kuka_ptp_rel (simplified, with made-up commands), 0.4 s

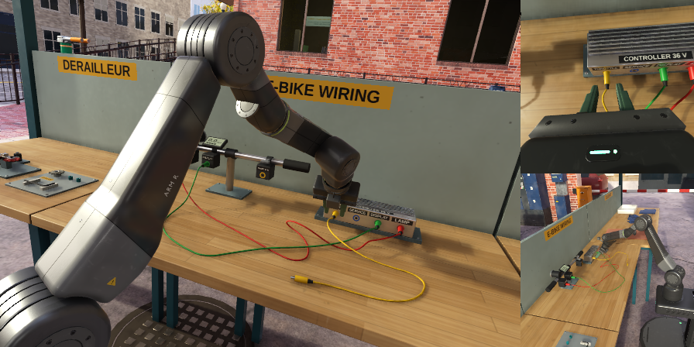R joints 20 44 67 22 36 -35, 715 -252 863, 61 1 -80, 2 -100 0, 32. Torso joints 312. Base. Camera -145 -336 1208, 90 33 -30, 37 -93 9

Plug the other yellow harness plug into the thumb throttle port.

PTP_REL {A1 5.30, A2 -3.38, A3 1.85, A4 11.02, A5 9.84, A6 -23.22}
